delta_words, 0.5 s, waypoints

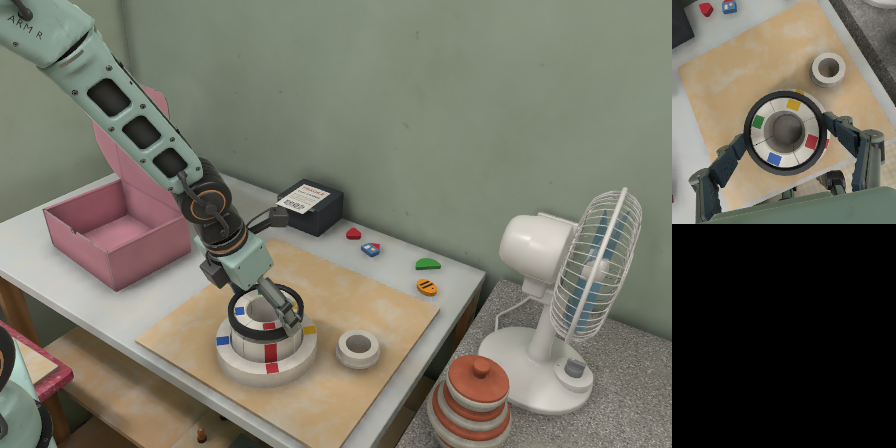R -88 606 680, 25 93 27, 72 1 -69, 123. Camera 711, 2 54 84, 100 -5 0

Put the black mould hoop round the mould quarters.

R left 1 down 8 near 1 tipaway 0 close 27
